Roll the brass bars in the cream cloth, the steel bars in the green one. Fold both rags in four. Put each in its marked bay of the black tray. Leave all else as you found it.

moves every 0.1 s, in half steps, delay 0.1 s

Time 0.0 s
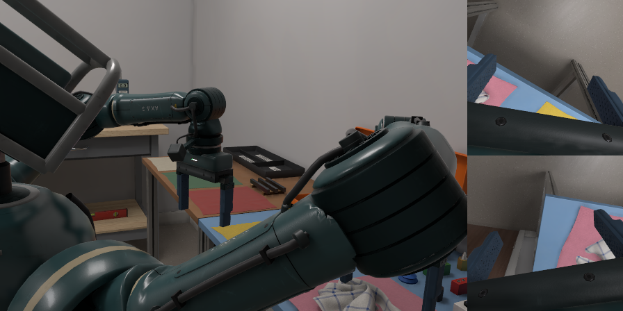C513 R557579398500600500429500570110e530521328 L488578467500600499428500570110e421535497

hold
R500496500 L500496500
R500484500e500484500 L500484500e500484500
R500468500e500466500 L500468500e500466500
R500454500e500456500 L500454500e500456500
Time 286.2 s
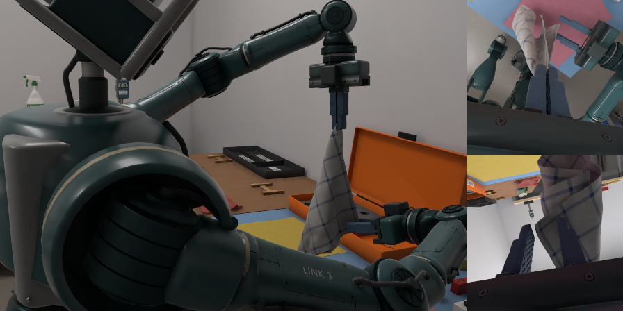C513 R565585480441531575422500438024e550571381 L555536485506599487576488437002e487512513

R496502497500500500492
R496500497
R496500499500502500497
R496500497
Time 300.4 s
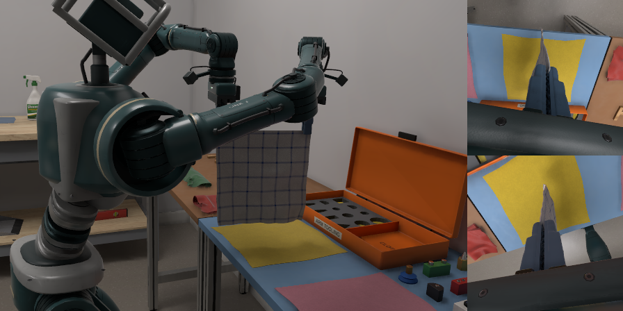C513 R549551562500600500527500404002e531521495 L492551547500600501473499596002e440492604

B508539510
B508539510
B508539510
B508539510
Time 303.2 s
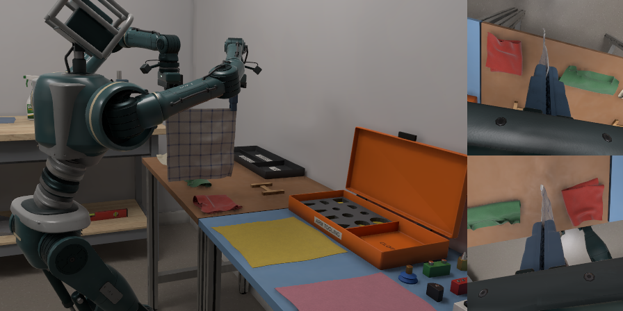C513 R500551663500600500542500409002e494521592 L446551640500600501459499591002e388492686

B501505501
B500504501
hold
hold
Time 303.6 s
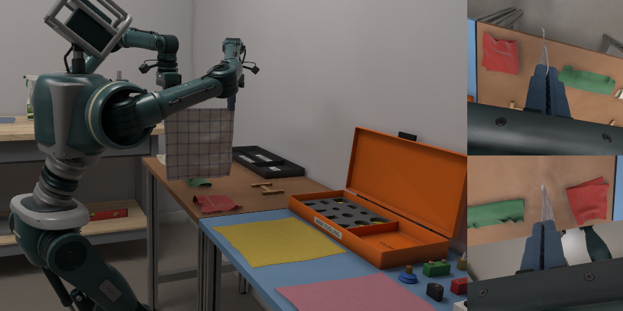C513 R499551665500600500542500409002e493521594 L445551642500600501458499591002e387492687

hold
hold
hold
hold
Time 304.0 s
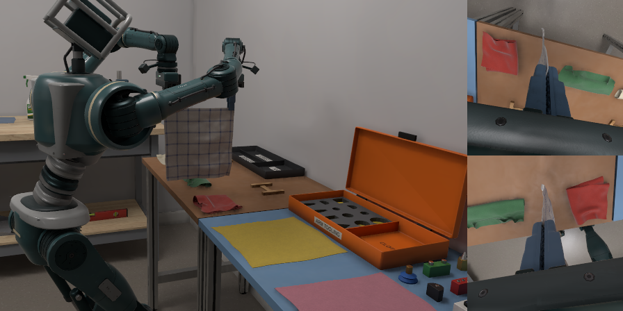C513 R499551665500600500542500409002e493521594 L445551641500600501458499591002e387492687

hold
R500500500
hold
hold
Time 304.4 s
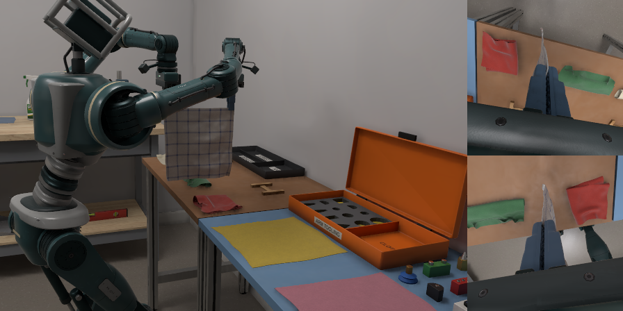C513 R499551665500600500542500409002e493521594 L445551641500600501458499591002e387492687

hold
hold
hold
hold
hold
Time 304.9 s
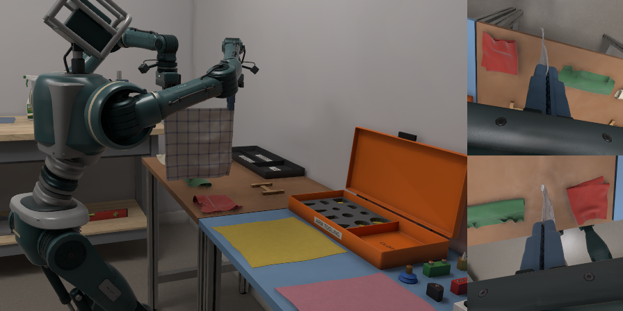C513 R499551665500600500542500409002e493521594 L445551641500600501458499591002e387492687

hold
hold
R514510490e508498487 L513510492
R526518480e514496474 L527518482
R532522475500502500500e517502470 L532522479500502500500
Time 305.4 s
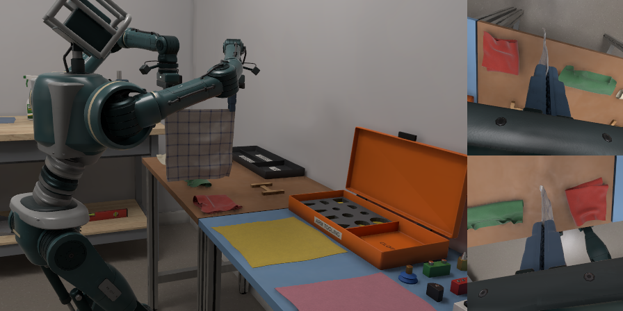C513 R501553663501600500542500409002e495520591 L448553640500600501458499591002e390492686

R530520475 L530522481
R526520478 L527520484
R526522480500500502500 L527520484
R521522483500502502500 L522522487
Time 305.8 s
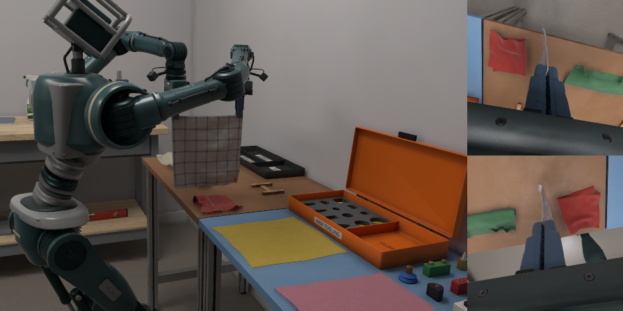C513 R507557658500600500541500409002e498522587 L453557636500600501459499591002e396494683

R514520490 L514522490
R507522495 L507520495
R502522498 L504522501
R500520502 L501522504498502500500
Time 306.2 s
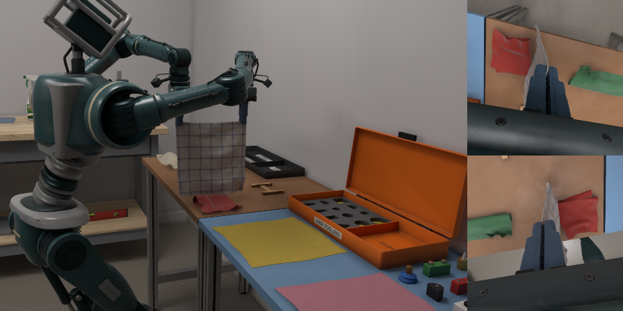C513 R510562656500600500540500408002e500526584 L456562634500600501459499591002e400497681

R497520506 L497520506
R496518512 L494516511
R493514517 L491514517e490498509
R491512521 L491512521
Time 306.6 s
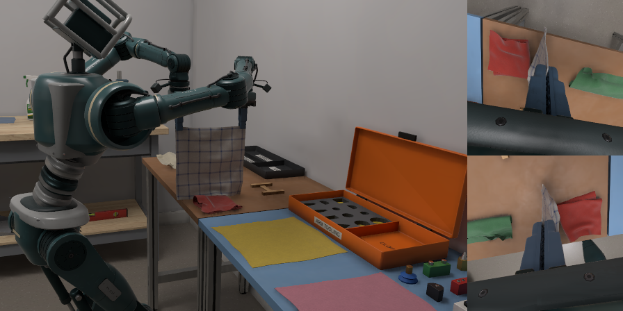C513 R509566659500600500540500408002e500527586 L455566637500600500460500592002e399498684

R488512524 L490512525
R490514525 L490514525
R490516525 L490514525
R490518523 L490516525
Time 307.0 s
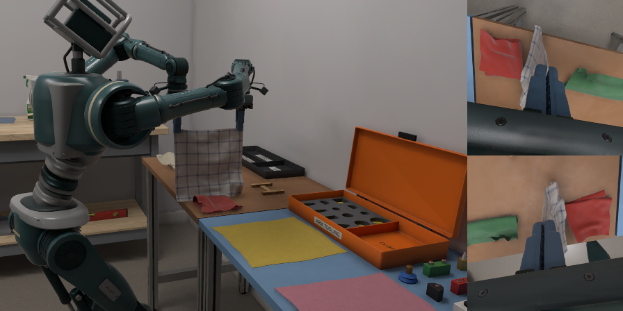C513 R507569664500600500540500408002e497529591 L453569642500600500460500592002e396499688

R490520523 L490520525
R490522525 L490522525
R488522524 L490522525
R490524523 L488524522
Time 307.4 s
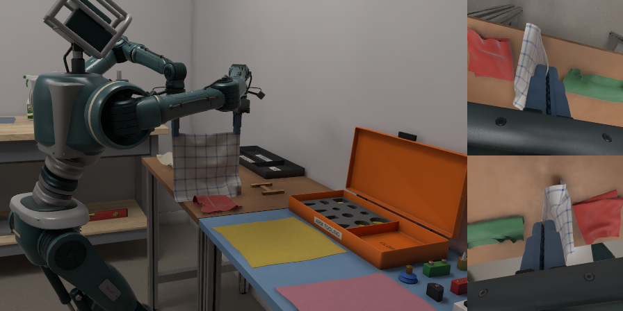C513 R504574669500600500540500408002e495531596 L451574648500600500460500592002e393502692

R490524525e486506522 L490524523
R490524525e484502522 L490524525
R490524523e487510520 L490524525
R488524522e486514522 L490524523
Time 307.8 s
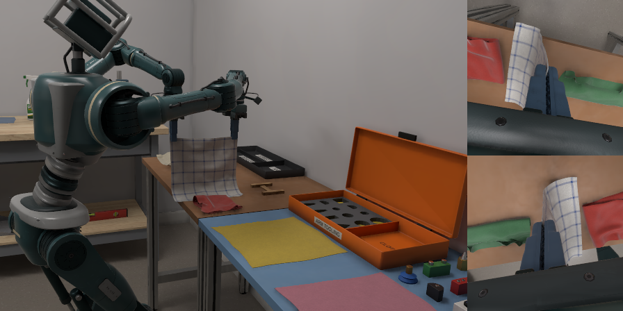C513 R502580675500600500540500408002e492533601 L448580653500600500460500592002e391504696

R490524523 L490524523
R490526523 L490524523
R490524523 L490524523
R490524523 L490524525e488506510
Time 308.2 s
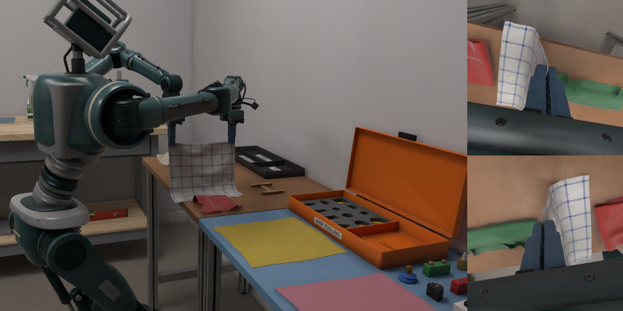C513 R500585680500600500540500408002e488536606 L446585658500600500460500592002e388507699

R490524525 L490524523
R490526523 L492524523
R490526523 L490526523
R490526523 L490526523
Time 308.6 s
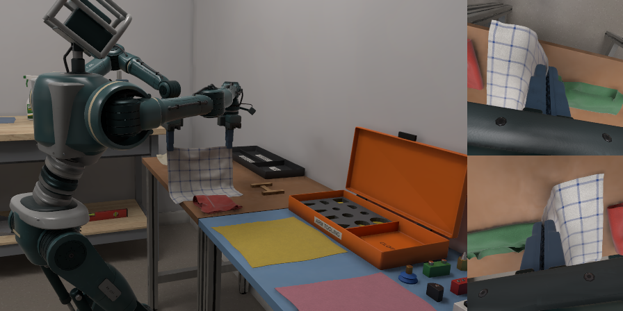C513 R497591685500600500540500408002e482539611 L444591663500600500460500592002e386509702

R491524521 L490522523
R494514513 L494514513
hold
hold
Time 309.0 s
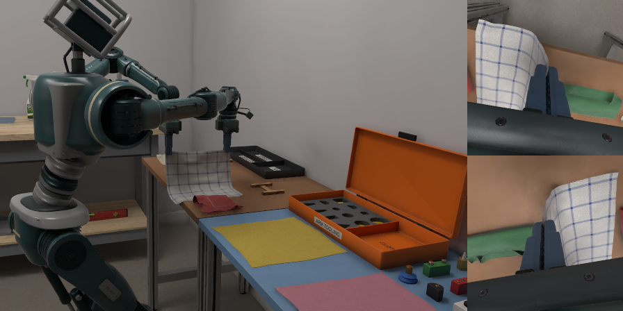C513 R496594688500600500540500408002e478541615 L443594666500600500460500592002e384511703

hold
R500500500
hold
hold
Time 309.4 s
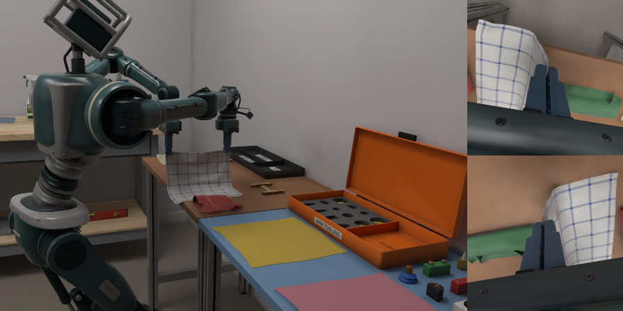C513 R496594688500600500540500408002e478541615 L443594666500600500460500592002e384511703

hold
hold
hold
R505508493506500503500 L503508492508498501500
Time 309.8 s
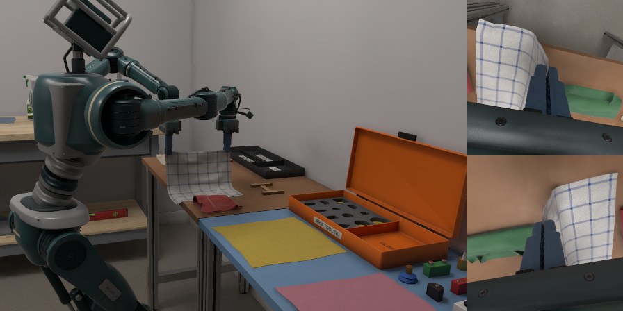C513 R496594688500600500540500408002e478541615 L443594666500600500460500592002e384511703

R509518483512500504500 L507518485513498504500
R511520480513500506500 L509520479513500506500
R507518481513498506500 L509520481513500506500
R505520481513498506500 L507520483513500504500
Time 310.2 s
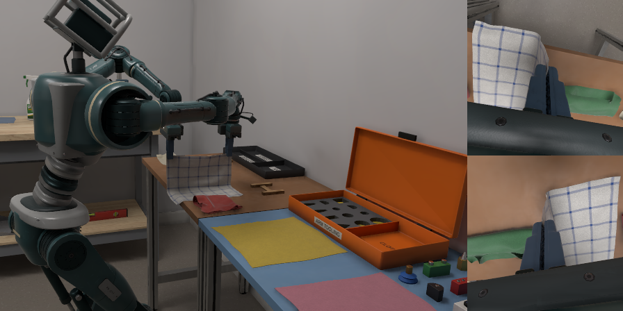C513 R498598684496600509540510409002e489544604 L444598662496599510460489591002e394510698

R509520479513500506500 L509520481513500504500
R509520479513500506500 L509520481513500506500
R509518481513500506500 L507520483513500506500e543500462
R509520481515500507500 L507520481513500504500
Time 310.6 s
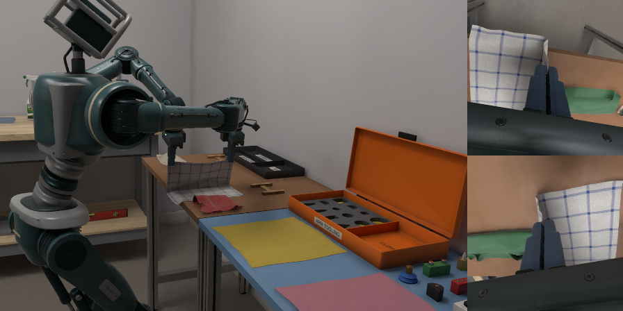C513 R500603680492598519540521411002e497548594 L446603658491598520461478589002e403511690

R509520481515500507500 L507520481513500504500
R507520481513500506500 L509520483513498506500
R507518481513500506500 L509520483513500506500
R509520481513500506500 L507520481513500506500
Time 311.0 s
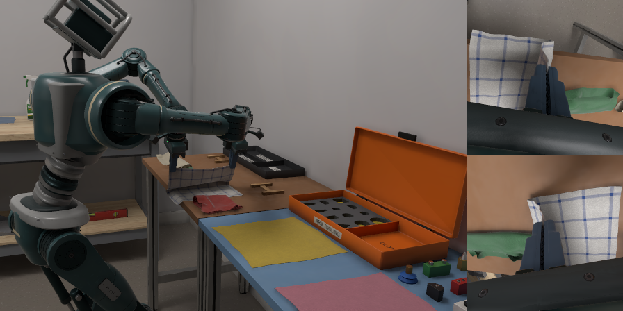C513 R502607675487595530538532413002e501553584 L448607654487595530462468586002e412513682

R509520481513500506500 L507520481513500504500
R509520481513500506500 L507520483513500504500
R509520481513500506500 L507520483513500506500e530526466
R507520481513500506500 L509518481513500506500e529540474
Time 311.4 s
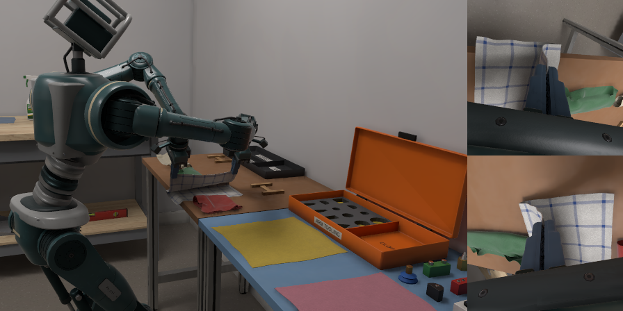C513 R504612671483591539537542417002e504558575 L450612650483590539463457582002e419518674

R507518483513500506500 L509518483513500506500e526546480
R507516485513500506500 L507518485512500504500e522540479
R507516485512500504500 L504516487512500504500e518532479
R507514485508500503500 L504514487510500504500e515528480
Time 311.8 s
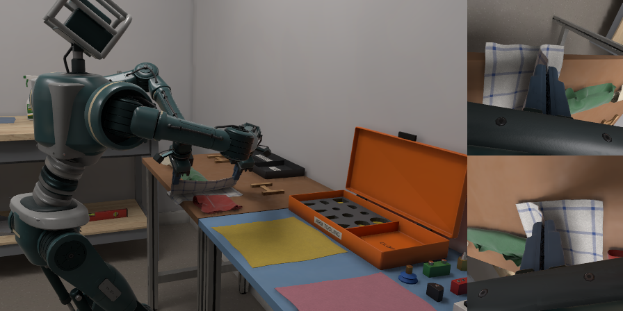C513 R505615668479586546535551421002e504562569 L451615647480586546465449579002e423525670

R508512487508500503500 L506512487508500503500e513528484
R506512489508500503500 L506512489508500503500e510528485
R504512488508500503500 L504512488508500503500e511528484
R504512488508500503500 L504510488508500503500e511528482
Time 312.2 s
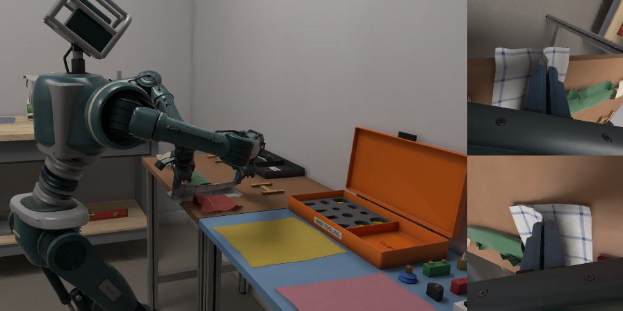C513 R507618665477582552533557425002e504565562 L452618644477582552466443575002e427533665

R506512489508500503500 L504512488508500503500e509528483
R506512487508500503500 L506512489508500503500e509530481
R506510489508500503500 L506512489508500503500e507528483
R506512489508500503500 L504512488508500501500e507526481
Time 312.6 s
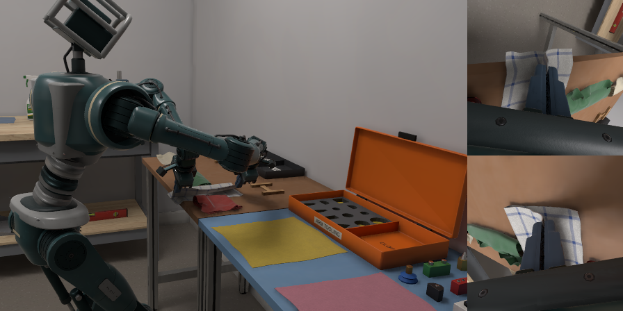C513 R508621662475579556532561428002e504567559 L453620642475579556468438572002e428538662

R506512489508500503500 L504512490508502503500e507530483
R506512489508500503500e500508490 L506512489508502503500e504538487
R504510488508500503500e497508483 L506510489508500503500e504542488
R503506492 L503506494e501528492
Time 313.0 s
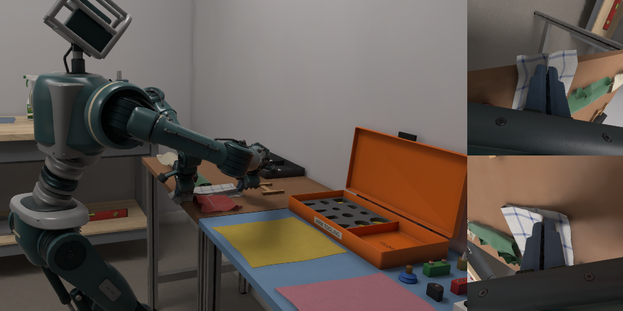C513 R509623660473575561530567432002e503570554 L455623639473574561470433568002e430547658

hold
R500500500
hold
hold
R500500498500500500510 L498500498500500500510
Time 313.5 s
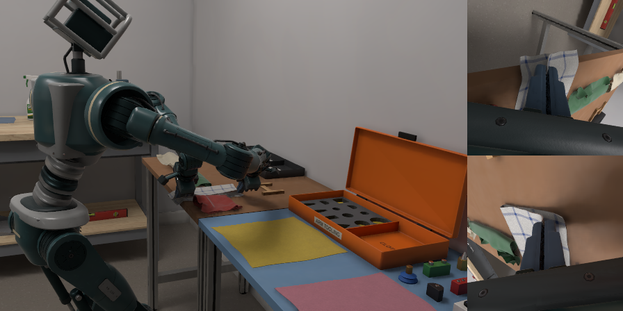C513 R509624659473574561530567432002e503570554 L455624639473574562470433568002e430548658

R499498496 L499498496
R499498494 L501498494
R501498494 L501498494e500510498
R503496494 L501496492e498510502
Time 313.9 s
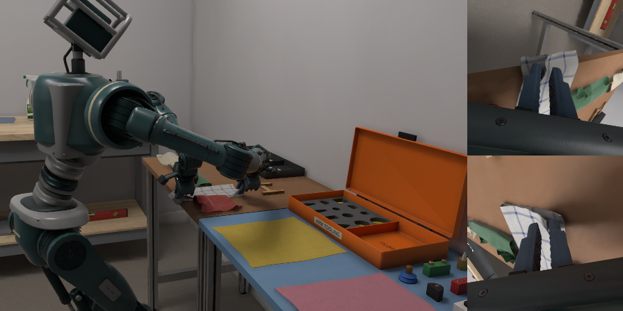C513 R509623658473574561530567432012e503570553 L455623638473574562470433568012e430549657

R503494492 L504494490498500500500e500512498
R504492487 L504492487e498520500
R507490483 L505490485e498526498
R507486481 L503486482e499526494
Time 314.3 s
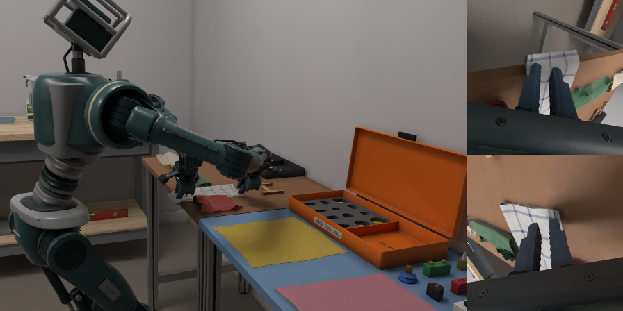C513 R510622656473574561530567432012e504569550 L455622636473575561470433568012e429553657

R505484481500500500504 L503482484500500500503e499520496
R501482480494500499500 L500476490496506497500e498490510
R496480477488500496505 L495468495492512497504e498462522
R488476474483500493500 L488458500487518494500e496436534
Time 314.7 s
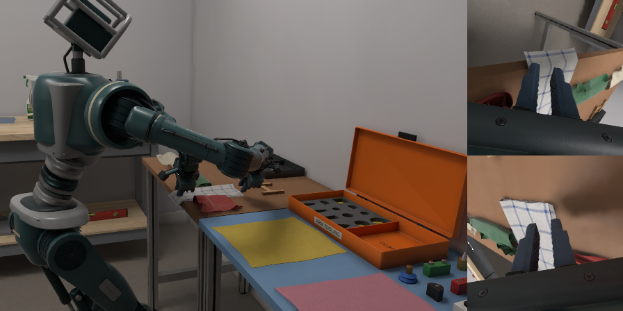C513 R511618651474576559531565430020e505566546 L456617633476576560471435570018e429551659

R485474469477500490505 L483452503483522493503e490430547
R482474471475500490500e505482497 L483450507483522493500e484428548
R482474471475500490505e508470501 L480450509481522493503e478430549
R482478471477500490500 L480454513483522493500
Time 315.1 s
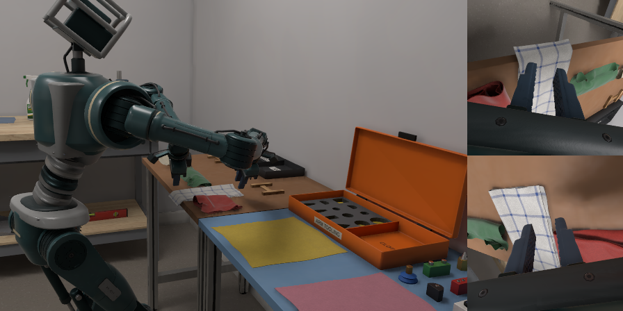C513 R508613646479586547534552422025e506561545 L453608634489583554479445581022e427539667

R482480471477500490503 L479458519483524493500
R477490470477500492500 L479470527485526492500
R474500471481498493503 L480482533489526490504
R472506473481498493500 L479490539491526490500
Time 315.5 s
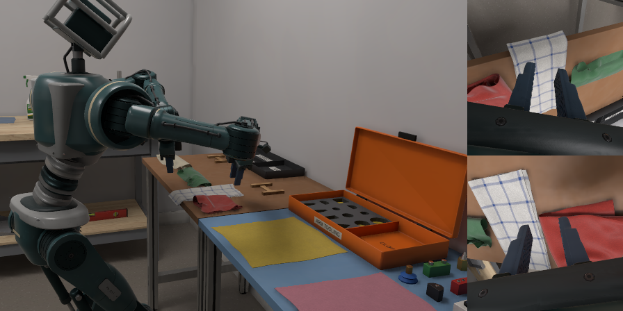C513 R503609638487594530538533413036e507555546 L447598639506590542494458591028e416529684

R472508473481500493503 L477494543492528489500
R472508475483500493500 L476496545492528489500
R472508473483500493503 L477496543491526490504
R470510471481500493500 L477496543490526488500
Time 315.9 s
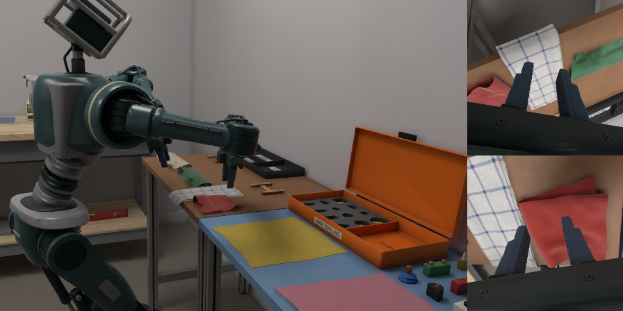C513 R497611632493598517539519410042e507554548 L442597648522592533510464593032e402528699

R470510473481500493503 L477496543490528488500
R470508473483500493500 L476496545492528489500
R474508473483500493500 L479496541491524490500
R484504483 L486498524495514493500
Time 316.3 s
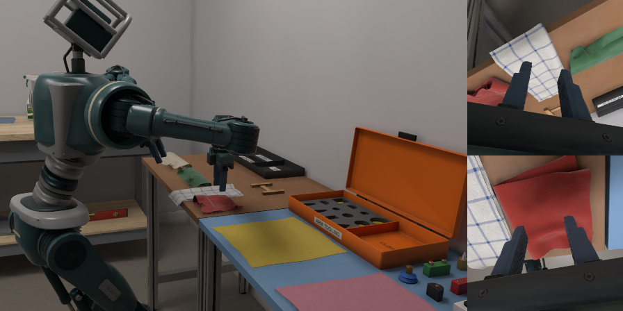C513 R490613626499600503540504408045e508553551 L437596657536591520527469591033e379530711

R495502495496500499500 L497500508498506498503
Re501490504
hold
hold
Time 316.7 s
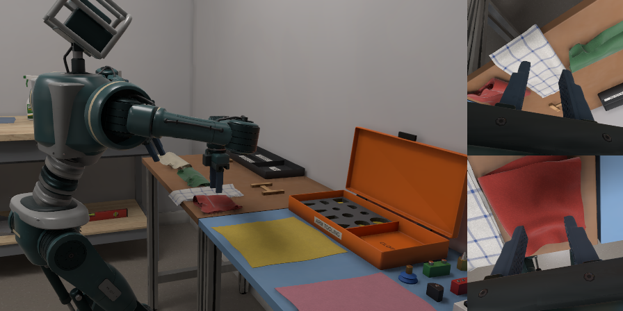C513 R489613624500600500540500408045e508552551 L436596659539591517531470591036e376531712

hold
hold
R502502502
R502506502
R502510500
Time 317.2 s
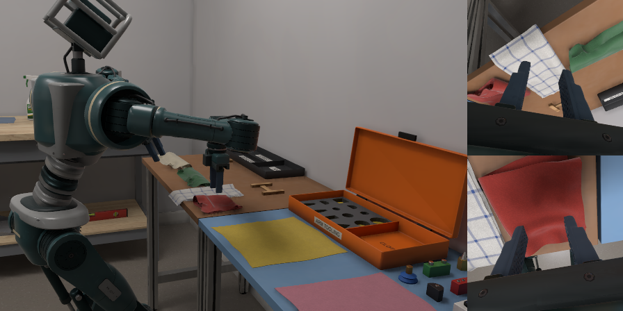C513 R489613625500600500540500408045e508552552 L436596659539591517530470591036e377531712

R502512500
R502512500
R504510503500498500504
R504510503
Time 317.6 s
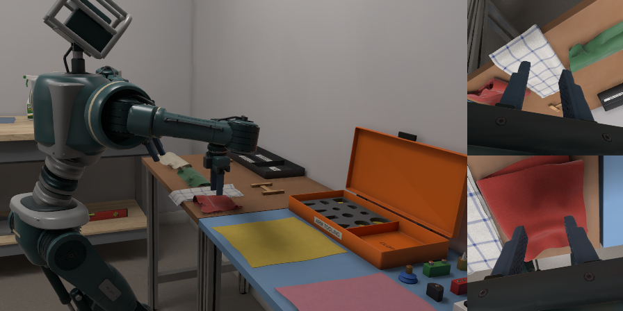C513 R490616625500600500540500408045e508553552 L436596659539591517530470591036e377531712

R504512501
R504512501
R502510500
R502510502
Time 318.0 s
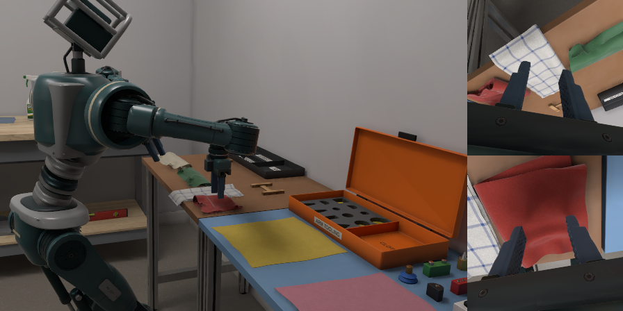C513 R491619625500600500540500409049e507555552 L436596659539591517530470591036e377531712

R504510503
R502510500
R502512500
R504512501500500498500
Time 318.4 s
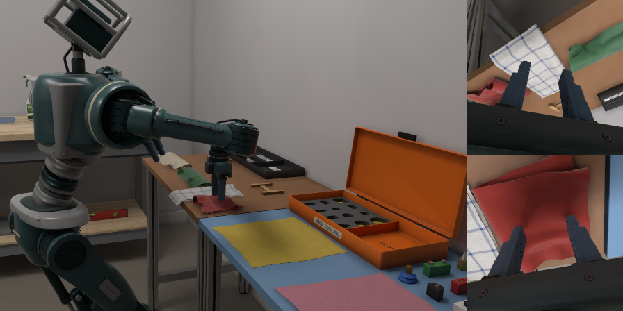C513 R491621625500600500541500409049e507556552 L436596659539591517530470591036e377531712

R504510501
R502510500
R500510502
R500508502
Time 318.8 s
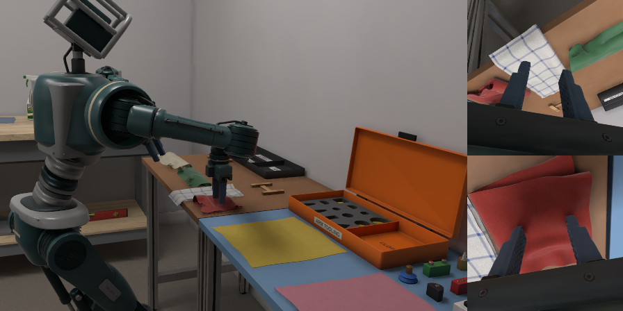C513 R492623626500600500541500409049e507557553 L436596659539591517530470591036e377531712

R500508500
R500508500
R500508500
R500508500
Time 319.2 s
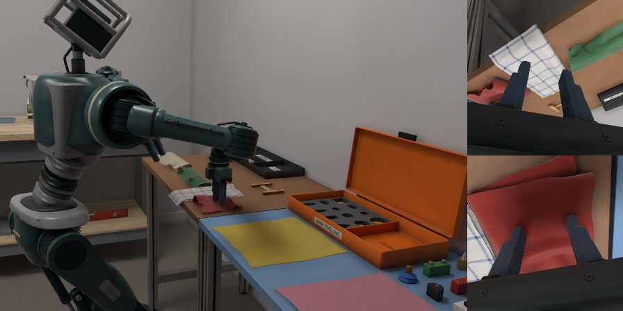C513 R492625626500600500541500409049e507557553 L436596659539591517530470591036e377531712

R500510500
R500510500
R500508500
R500506500
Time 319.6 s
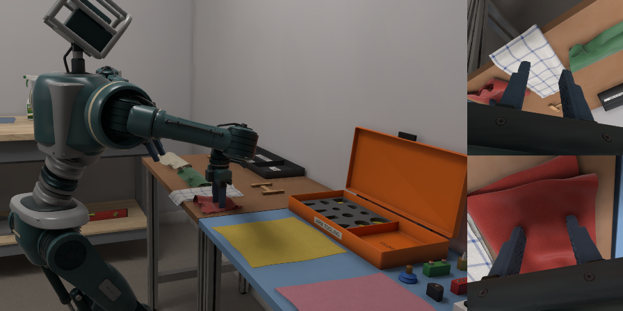C513 R492627626500600500541500409049e507558553 L436596659539591517530470591036e377531712

R500500500
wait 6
R500502500
hold
R500504500
hold
R494502497
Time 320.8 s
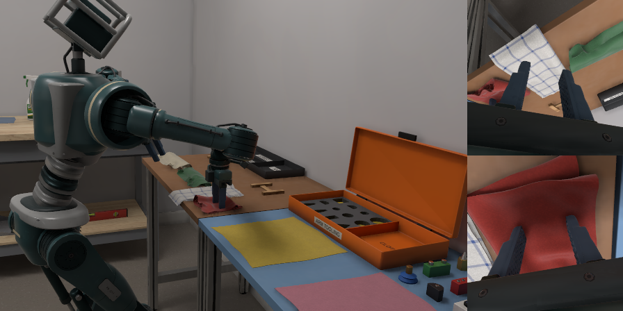C513 R492627626501600500541500409049e507558553 L436596659539591517530470591036e377531712

R487504494
R483504491
R483504491
R485504493
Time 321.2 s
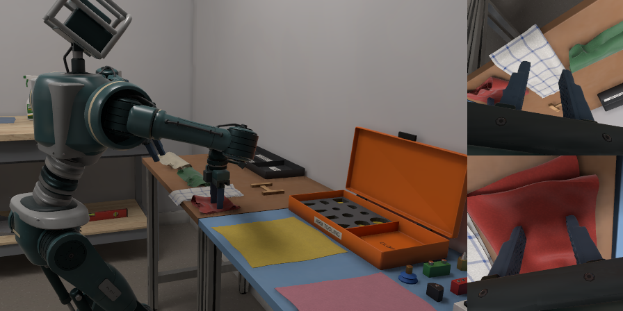C513 R489627625501600500541500409049e507559552 L436596659539591517530470591036e377531712

R483504493
R481504491
R483504491
R483504491
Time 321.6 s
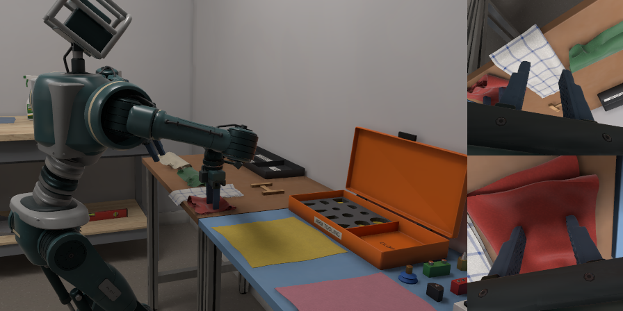C513 R486627623501600500541500409049e507559552 L436596659539591517530470591036e377531712

R483504491
R481504491
R483504491
R483504491
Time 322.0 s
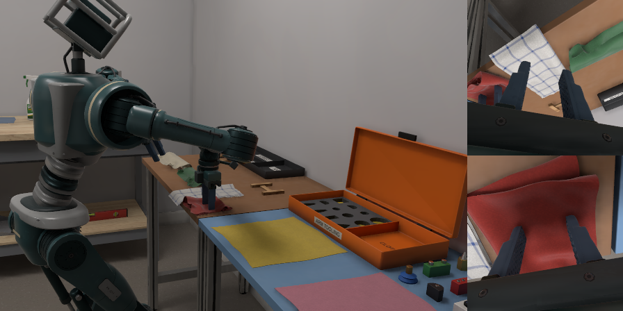C513 R482627621501600500541500409049e507559551 L436596659539591517530470591036e377531712

R483504491
R483504491
R483504491
R487504494
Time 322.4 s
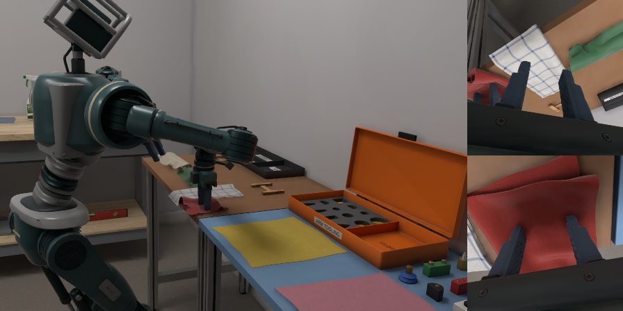C513 R480627620501600500541500409049e506560551 L436596659539591517530470591036e377531712

hold
hold
hold
hold
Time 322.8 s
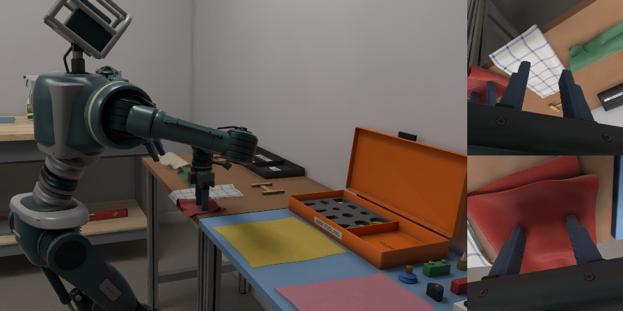C513 R478627619501600500541499409049e506560551 L436596659539591517530470591036e377531712

hold
R500492500
R498482498502500502500
R498478498
R500476500500502502500
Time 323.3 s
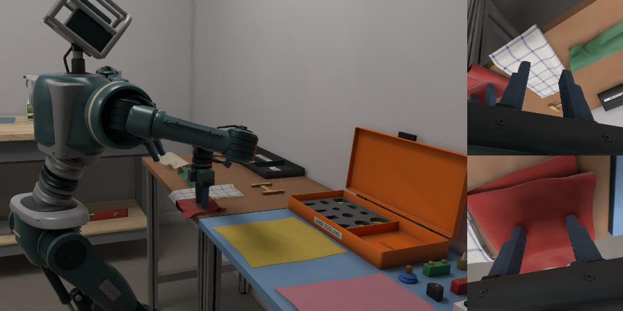C513 R478624619500600500541500409049e507559550 L436596659539591517530470591036e377531712

R500476502502510500500
R498476502502518498500
R497476504505526497500
R497476504505532497497
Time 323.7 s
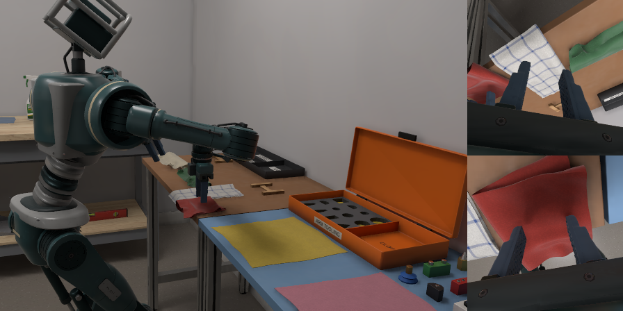C513 R477619620501600503528502404049e507557549 L436596659539591517530470591036e377531712

R497478504505532497500
R497478504505532495500
R497478504505532495500
R495476505505532497500
